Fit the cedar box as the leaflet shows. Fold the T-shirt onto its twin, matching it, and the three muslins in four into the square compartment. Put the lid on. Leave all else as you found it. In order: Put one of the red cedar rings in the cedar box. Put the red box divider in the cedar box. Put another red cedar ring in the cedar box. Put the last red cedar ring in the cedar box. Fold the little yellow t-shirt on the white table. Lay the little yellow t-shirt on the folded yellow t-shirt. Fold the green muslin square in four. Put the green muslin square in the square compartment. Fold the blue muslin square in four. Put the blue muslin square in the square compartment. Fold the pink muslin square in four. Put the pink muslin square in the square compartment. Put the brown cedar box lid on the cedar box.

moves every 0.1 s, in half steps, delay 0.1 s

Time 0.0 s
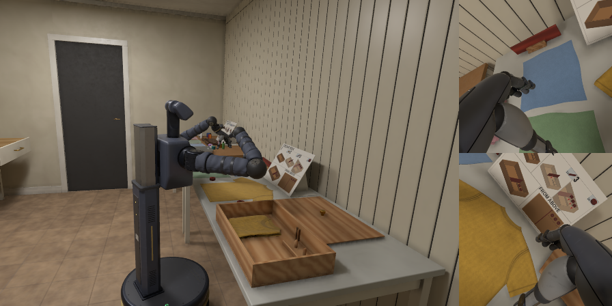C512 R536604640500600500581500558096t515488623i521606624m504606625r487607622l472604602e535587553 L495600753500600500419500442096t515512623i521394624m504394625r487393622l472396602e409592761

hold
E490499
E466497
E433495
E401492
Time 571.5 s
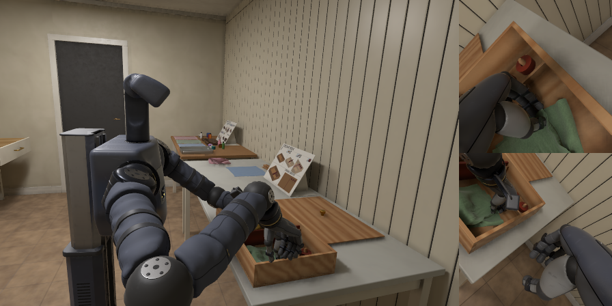C512 R537610417500600500579500561028t515525624i521569625m505569625r488569621l472571609e478574333 L554649469495600499401495486005t515463625i521442626m504445626r487447622l472443609e491616534

L498502499499500502500t500492499i500506500m500507499r501506500l501506500
Li500506500m500508499l500506500
Lt500496500i500507499m500503499
Lt500496499m501504498
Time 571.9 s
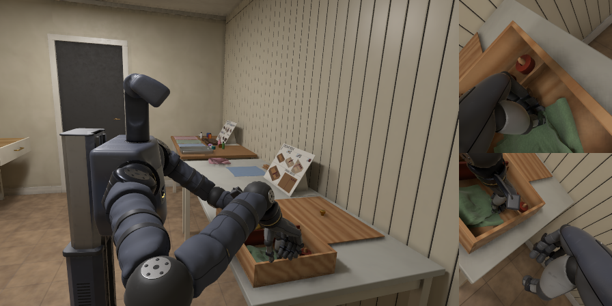C512 R537610417500600500579500561028t515525624i521569625m505569625r488569621l472571609e478574333 L554649469494600499401494486000t515461626i521446627m503448627r488452622l472450610e491616534

L498504499t501481493i499511496m501508496
Lt503467485i498517492m501512494
Lt505458477i497523489m502515492
hold
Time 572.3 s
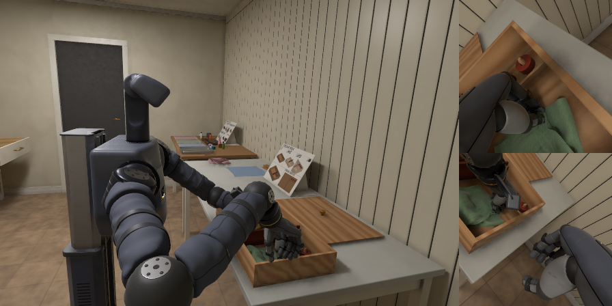C512 R537610417499600500579500561028t515525624i521569625m505569625r488569621l472571609e478574333 L554649469494600499401494486000t514459625i520447626m501450626r488453622l472451609e491616534

hold
hold
hold
L501500496
L504498495
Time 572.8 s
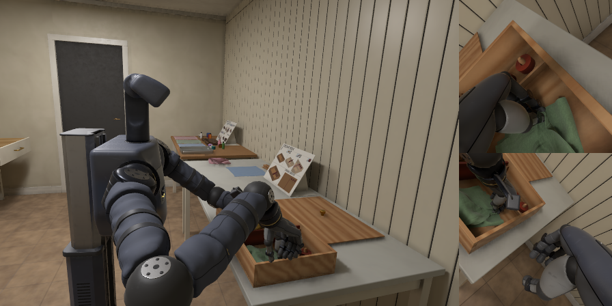C512 R537610417500600500579500561028t515525624i521569625m505569625r488569621l472571609e478574333 L554649469494600499401494486000t515458625i522447626m501450626r488453622l472451609e491616534

L505496491
L506494487500502500500
L508496486501504498500
L509498484501506496500e508490494
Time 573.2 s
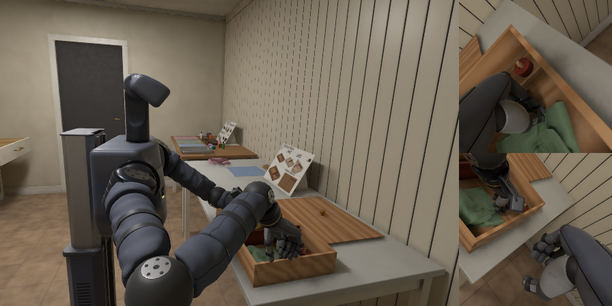C512 R537610417499600500579500561028t515525624i521569625m505569625r488569621l472571609e478574333 L555648466494600500401494488000t515457625i522447626m501450626r488453622l472451609e492615532

L509498484501506498500
L508498486499506498500
L505500489499506498500
L502500492
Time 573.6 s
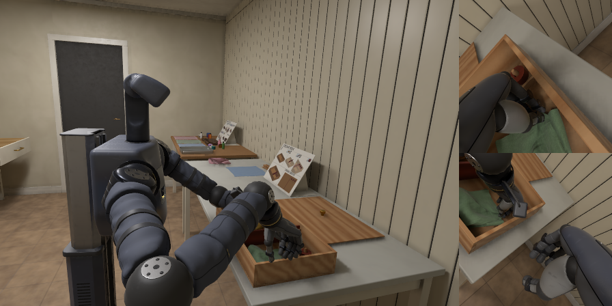C512 R537610417500600500579500561028t515525624i521569625m505569625r488569621l472571609e478574333 L557648463496600500400496492000t515457625i522447626m501450626r488453622l472451609e493614531

hold
hold
hold
Lt505466482i497521490m504511494r499498500l500499500
Lt502484492i499508496m503502497r499493500l499494500
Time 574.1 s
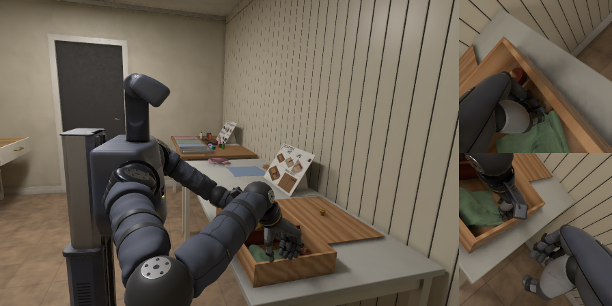C512 R537610417499600500579500561028t515525624i521569625m505569625r488569621l472571609e478574333 L557648463496600500400496493000t515457625i522447626m502450627r488453622l472451609e494614530

Lt500506499i499491500m501490498r499482502l499484501
Lt499515500i499490499m498487499r500487500l500483501
Lt499517501i498488499m499487499r501492499l501491500
Li499493499m500493500r501495499l502495499
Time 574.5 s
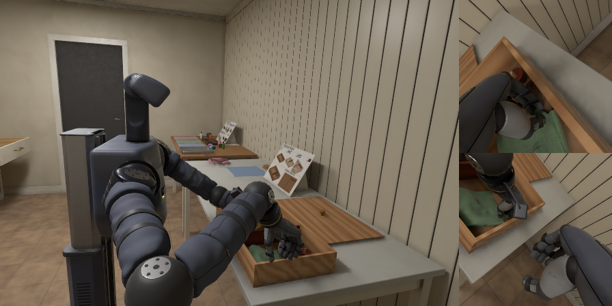C512 R537610417499600500579500561028t515525624i521569625m505569625r488569621l472571609e478574333 L557648463496600500400496493012t515466624i522439626m504438625r487438622l471435610e493614530

Lt500504500i499497500r500496500l501498499
Lt500499500
Lt500499500i500501500m500501500
L500498500
hold
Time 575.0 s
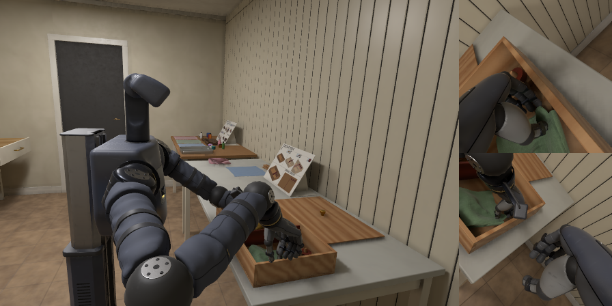C512 R537610417499600500579500561028t515525624i521569625m505569625r488569621l472571609e478574333 L557648463496600500400496493023t515472625i521434625m504434625r487434622l473432609e493614530

L500496500
hold
L500498500
L500498500
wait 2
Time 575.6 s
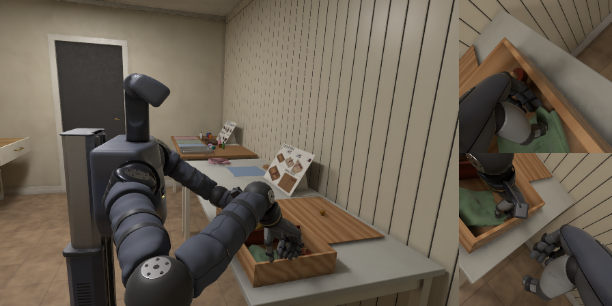C512 R537610417499600500579500561028t515525624i521569625m505569625r488569621l472571609e478574333 L557647463496600500400496493022t515472625i521435625m504435625r487434622l473432609e494613530

hold
R499500502t500499500i500501500l500501500 L500492500t500504500i500496500m500496500r500496500l500496500
R501500504 L499482502
R501500504 L499472502
R503500505499502498500 L499466504
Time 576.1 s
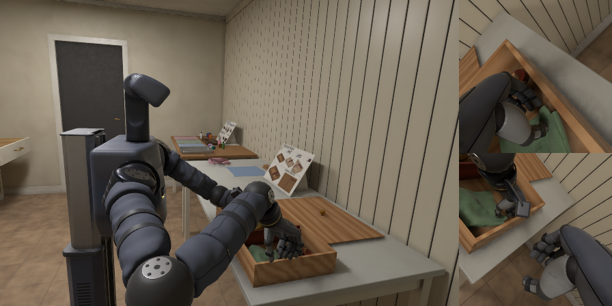C512 R537610418500600500579500561030t515524624i521569625m505569625r488569621l472572609e478574334 L557645463496600500400496493029t515475625i521431625m504432625r487430622l472429609e494612530

R503500505 L499462502
R502498507500502500500 L499464504
R502498507 L498462506500502500500
R504500507500502500500 L498460508
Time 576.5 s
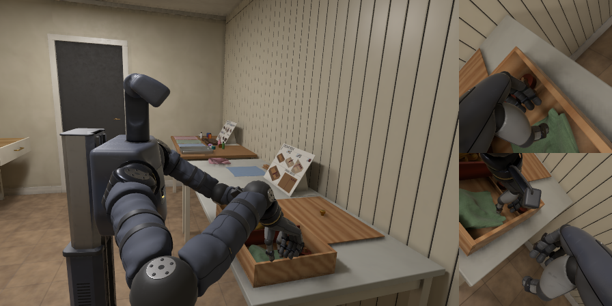C512 R538610419500600500580500560030t515524624i521570625m505569625r488569621l472572609e479574334 L557638464496600500400496493030t515476625i521431625m504431625r487430622l472429609e496610530

R505500512 L493460515501502498500
R506500516501504498500 L488460526501502496500
R507500525501508496500 L482464538499504496500e496490543
R505500531504508495500 L477470547500506494500e490492555
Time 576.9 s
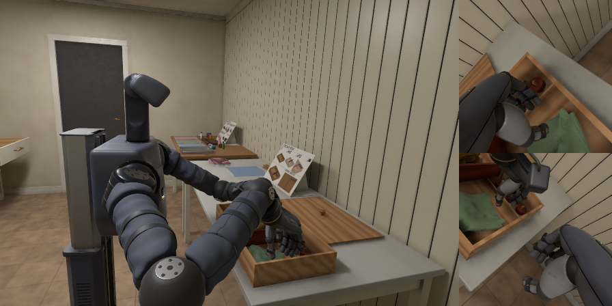C512 R539610422501600500582499558030t515524624i521570625m505569625r488569621l472572609e484576337 L555628468498600500400498495030t515476625i521431625m504431625r487430622l472429609e496607536

R506500535504508493500 L475474555500508494500
R507500533504510493500 L473476556500508494500
R507500533502510494500 L473476556500508494500
R505500533502510494500 L473478555500508494500
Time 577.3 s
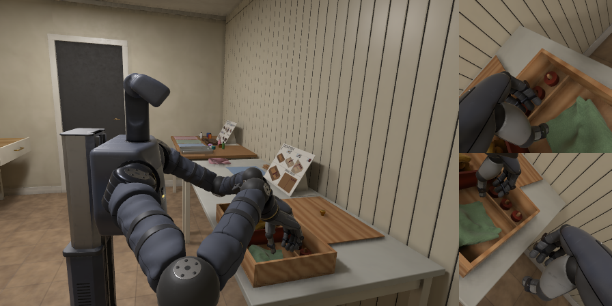C512 R541610428506600503585494553030t515524624i521570625m505569625r488569621l472572609e488578340 L550623478503600499400503500030t515476625i521431625m504431625r487430622l472429609e493607547

R507498533504508495500 L474478557500508492500
R507500533504508495500 L474476557500508492500
R507500533504510493500 L473476555500508494500
R507500533504510493500 L473478555500508494500
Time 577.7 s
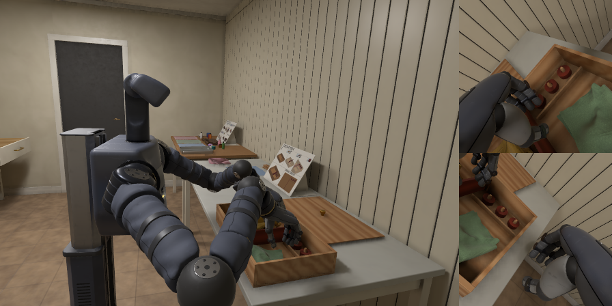C512 R542610437510599505588489546030t515524624i521570625m505569625r488569621l472572609e496582347 L544617492510599499401510507030t515476625i521431625m504431625r487430622l472429609e484606563

R507500531502508494500 L473476556500508494500
R505500531502508494500 L475476555500506494500e455482560
R505500525504508495500 L481482542500506494500e463482545
R503500518 L487488529499504496500
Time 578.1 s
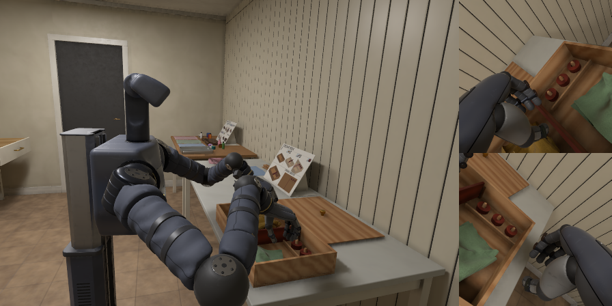C512 R544610444515599506591484539030t515524624i521570625m505569625r488569621l472572609e501584353 L538612505515599498402516512030t515476625i521431625m504431625r487430622l472429609e475603575

R502500507501502498500 L492494514
hold
L501500498
hold
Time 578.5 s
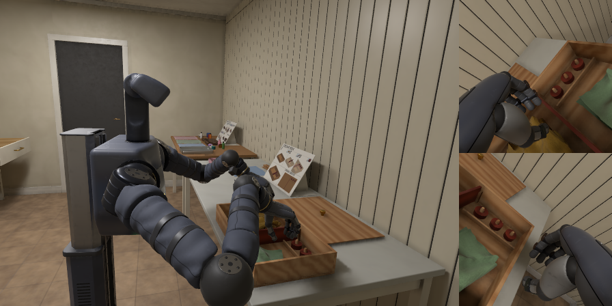C512 R545610445517598506591482538030t515524624i521570625m505569625r488569621l472572609e502585354 L537610507517599498402517513030t515476625i521431625m504431625r487430622l472429609e473602577

hold
B501500503
B502500507
B502500513
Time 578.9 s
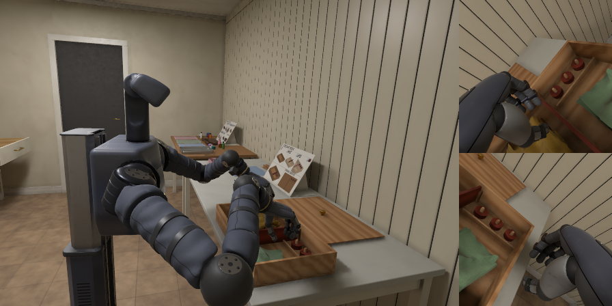C512 R545610445517598506591482538030t515524624i521570625m505569625r488569621l472572609e502585355 L537610507517599498402517513030t515476625i521431625m504431625r487430622l472429609e473602577

B503500519
B505500524
R499500502 L499500502 B506500529
R501500503 B506500534
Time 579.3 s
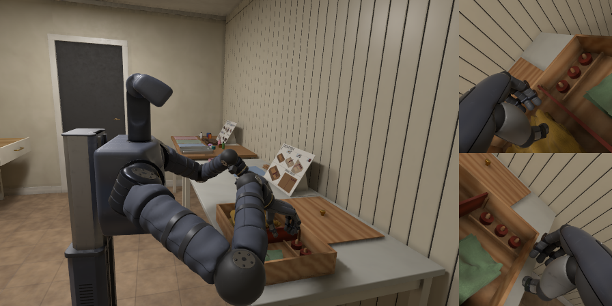C512 R547610454516598508588482544030t515524624i521570625m505569625r488569621l472572609e512585362 L536610515517599499402517507030t515476625i521431625m504431625r487430622l472429609e466602581

L499500502 B507500539
B509500543
R499500502 B510500547
B510501552
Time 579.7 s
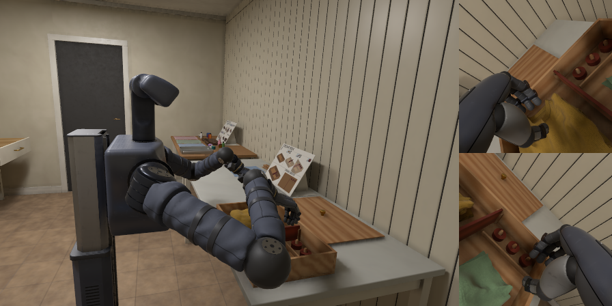C512 R550610469515598509583482553030t515524624i521570625m505569625r488569621l472572609e524585372 L532610528517599501402517496030t515476625i521431625m504431625r487430622l472429609e457602586

B511501556
B512501559
L499500502 B512501563
B513501567
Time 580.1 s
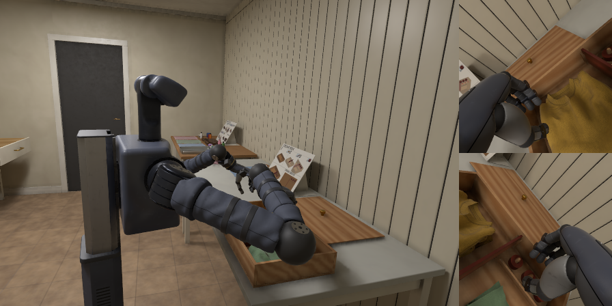C512 R551610496513598512571482568030t515524624i521570625m505569625r488569621l472572609e547585399 L522610551516599504404517477030t515476625i521431625m504431625r487430622l472429609e434602593

B514501570
L499500501 B514501572
R499500501 B514501575
R498498501 B515501577
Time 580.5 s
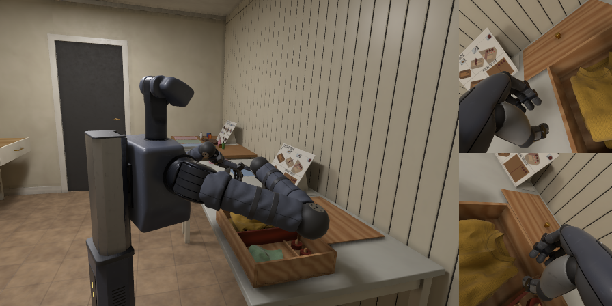C512 R548611522511598514557482580030t515524624i521570625m505569625r488569621l472572609e560585422 L508611570515599507410517459030t515476625i521431625m504431625r487430622l472429609e416602595

B516501579
B516501581
B516502583
B516502584
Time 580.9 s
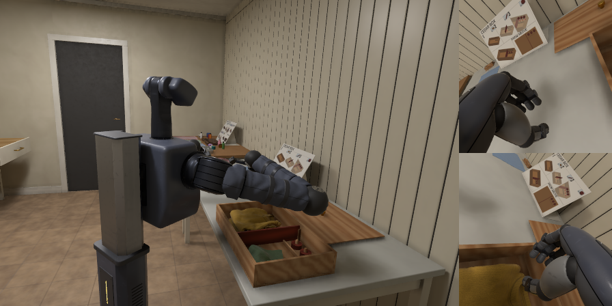C512 R533610558506598517533482593030t515524624i521570625m505569625r488569621l472572609e573585471 L482611593513599511425517436030t515476625i521431625m504431625r487430622l472429609e383602591

B516502583
B517502582
B517502583
B516502583
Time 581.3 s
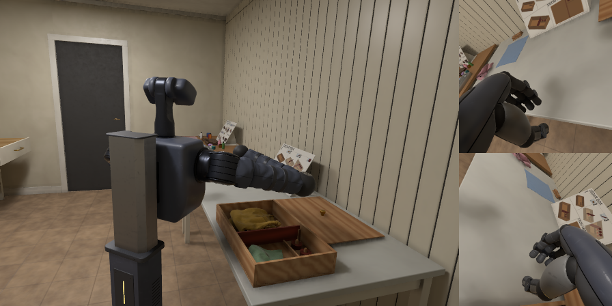C512 R511610586502598518507482598030t515524624i521570625m505569625r488569621l472572609e572585513 L453610607510599514444517419030t515476625i521431625m504431625r487430622l472429609e358602580

B516502582
B516502581
B516502580
B515502578
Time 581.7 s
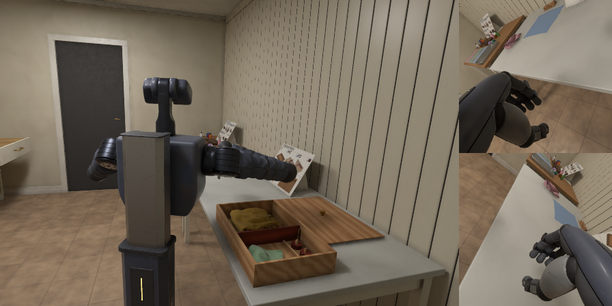C512 R483610608497598517482482597030t515524624i521570625m505569625r488569621l472572609e561585552 L421610614506599516467517407030t515476625i521431625m504431625r487430622l472429609e337602562

B515502576
B514502574
B514502571
B513502568
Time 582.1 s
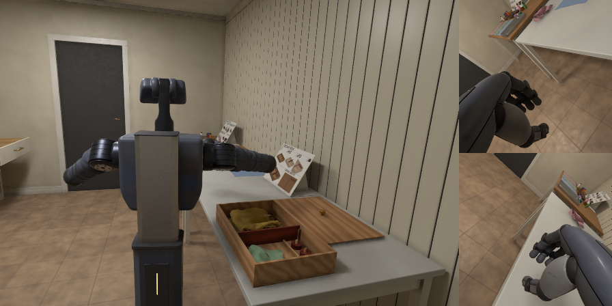C512 R457610620494598516462482591030t515524624i521570625m505569625r488569621l472572609e547585578 L395611612502599517487517402030t515476625i521431625m504431625r487430622l472429609e325602548

B512502565
B512502562
B511502558
B510502554
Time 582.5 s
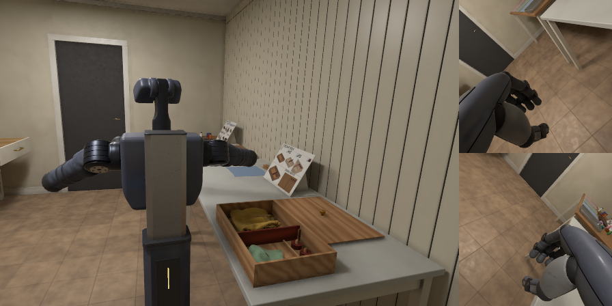C512 R425610627490598515442482580030t515524624i521570625m505569625r488569621l472572609e521585608 L367610605499599517510517402030t515476625i521431625m504431625r487430622l472429609e313602524

B509501550
B509501546
R503500500 B508501542
L502500501 B507501538
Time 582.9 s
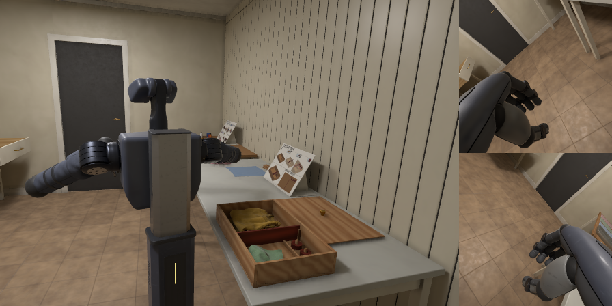C512 R405610627488598513431482570030t515524624i521570625m505569625r488569621l472572609e503585623 L350610597496599516524517404030t515476625i521431625m504431625r487430622l472429609e309602509

B506501533
B505501529
B504501523
B503501518
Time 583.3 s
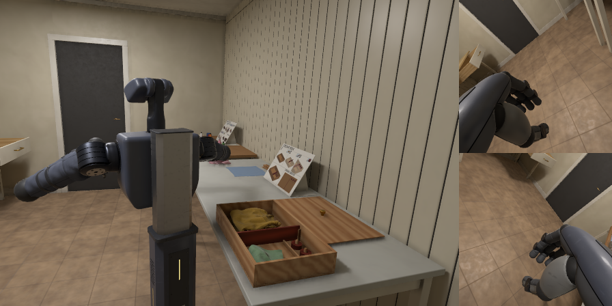C512 R392610625487598512425482563030t515524624i521570625m505569625r488569621l472572609e491585630 L340611590495599516533517407030t515476625i521431625m504431625r487430622l472429609e308602500

R503500500 L503500500 B502501513
B501501508
hold
L501498501 B504501502
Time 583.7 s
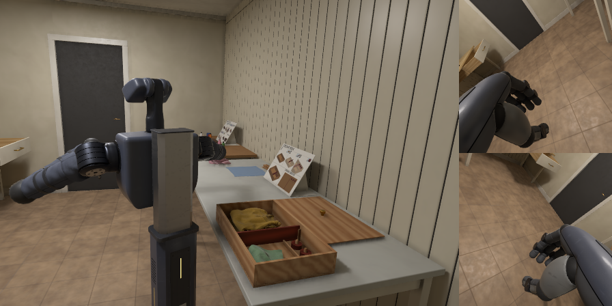C512 R388610625486598511423482561030t515524624i521570625m505569625r488569621l472572609e488585632 L337611588494599516536517408030t515476625i521431625m504431625r487430622l472429609e308603498

B511501501
B517501498
B523501493
B529501491
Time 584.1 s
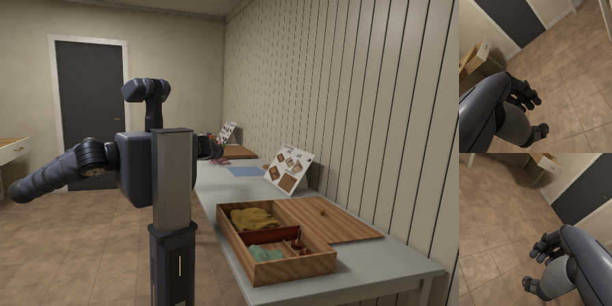C512 R383610627486598511422482560030t515524624i521570625m505569625r488569621l472572609e483585636 L334610590494599516538517409030t515476625i521431625m504431625r487430622l472429609e305602499

B535500489
B540500488
B546499489
B550499490
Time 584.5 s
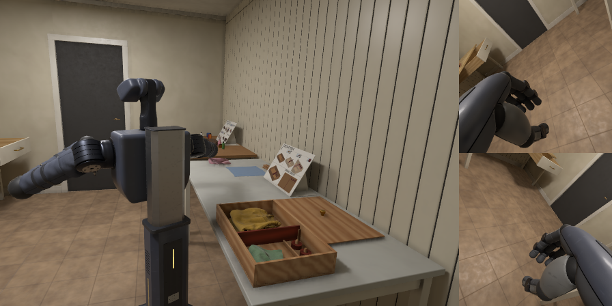C512 R374610639486598511422482560030t515524624i521570625m505569625r488569621l472572609e474585648 L324610601494599516538517409030t515476625i521431625m504431625r487430622l472429609e296602511

B554499492
B558499493
B562498493
B565498494
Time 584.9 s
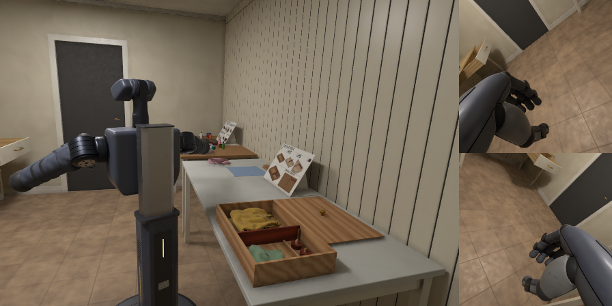C512 R358610661486598511422482560030t515524624i521570625m505569625r488569621l472572609e457585672 L309610624494599516537517409030t515476625i521431625m504431625r487430622l472429609e277602537

B567498497
B569498498
B571498499
B572498501
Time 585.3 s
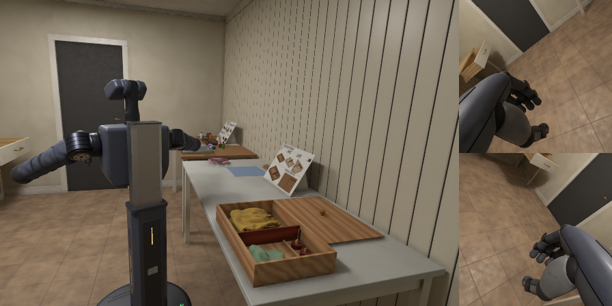C512 R342610686486598511423482561030t515524624i521570625m505569625r488569621l472572609e439585696 L291610650494599516536517408030t515476625i521431625m504431625r487430622l472429609e259602563

B572499502
B571499502
B570499502
B569499502
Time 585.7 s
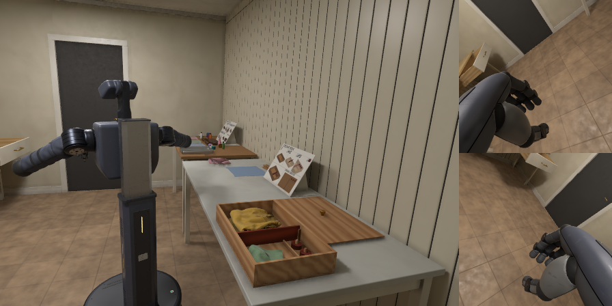C512 R323611712486598511423482561030t515524624i521570625m505569625r488569621l472572609e421585722 L272611676494599516536517408030t515476625i521431625m504431625r487430622l472429609e240602589

B568499502
B565499502
B562499503
R501498499 B559499503
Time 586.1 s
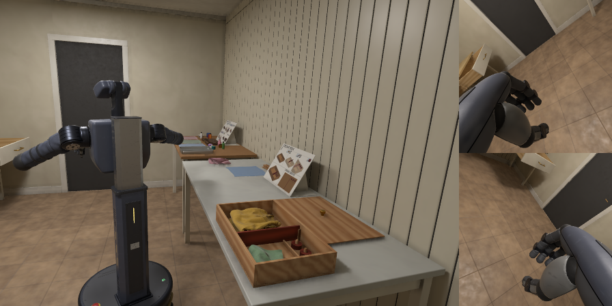C512 R305611736486598511423482561030t515524624i521570625m505569625r488569621l472572609e404585745 L255611700494599516536517408030t515476625i521431625m504431625r487430622l472429609e223602612

B555499502
B550500502
B546500502
B541500501
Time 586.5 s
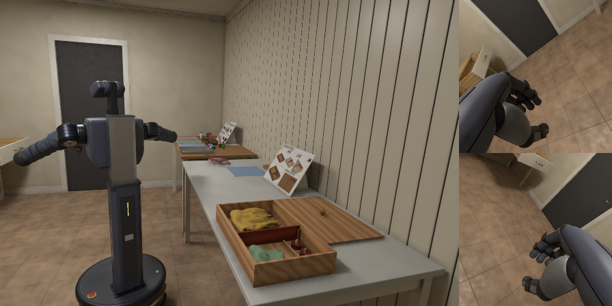C512 R292611753486598511423482561030t515524624i521570625m505569625r488569621l472572609e393585760 L242611717494599516536517408030t515476625i521431625m504431625r487430622l472429609e213602626

B535500501
B530500501
B524500501
B518500501
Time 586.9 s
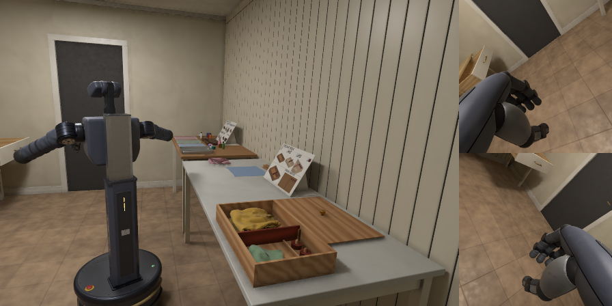C512 R282610767486598511423482561030t515524624i521570625m505569625r488569621l472572609e381585775 L232611731494599516536517408030t515476625i521431625m504431625r487430622l472429609e202602641

B512500500
hold
B501500497
B501500492
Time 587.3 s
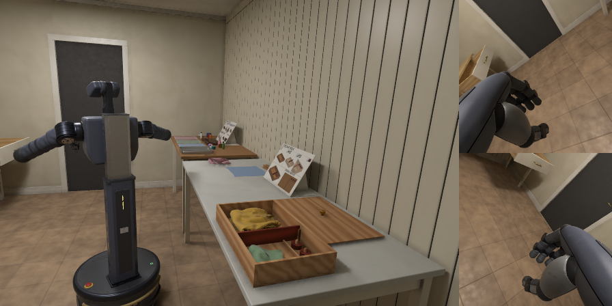C512 R279611771486598511422482561030t515524624i521570625m505569625r488569621l472572609e379585778 L229611734494599516537517408030t515476625i521431625m504431625r487430622l472429609e200602643

B503500485
B504500479
B505499474
R503500500 B507499470
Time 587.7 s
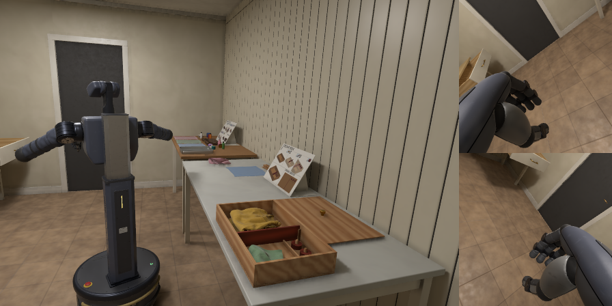C512 R284610774487598512425482564030t515524624i521570625m505569625r488569621l472572609e386585776 L232611739495599516532517407030t515476625i521431625m504431625r487430622l472429609e198602652

B508499465
L502500501 B509499461
B510499455
B511499451
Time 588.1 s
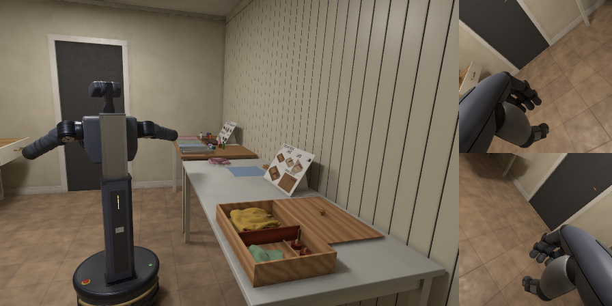C512 R295610780488598513432482571030t515524624i521570625m505569625r488569621l472572609e395585773 L240610751496599516523517404030t515476625i521431625m504431625r487430622l472429609e197603666

R502500501 B512499446
B513499442
B514499438
L502500501 B514499434
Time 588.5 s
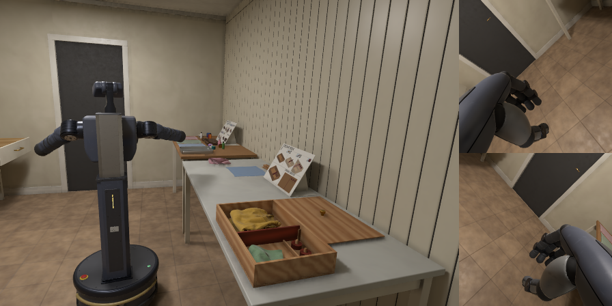C512 R317610790491598515447482583030t515524624i521570625m505569625r488569621l472572609e416585762 L257610772499599517504517402030t515476625i521431625m504431625r487430622l472429609e200603700

L502500501500502500500 B515498431
B516498427
B517498426
R502500501 B517498424
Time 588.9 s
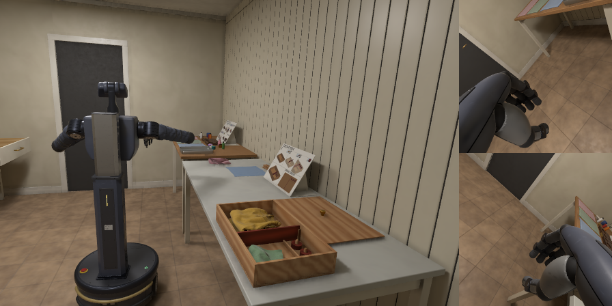C512 R341610794494598517464482592030t515524624i521570625m505569625r488569621l472572609e431585750 L279610789503599517484517403030t515476625i521431625m504431625r487430622l472429609e207602726

B517498422
B517498420
B518498419
B518498418
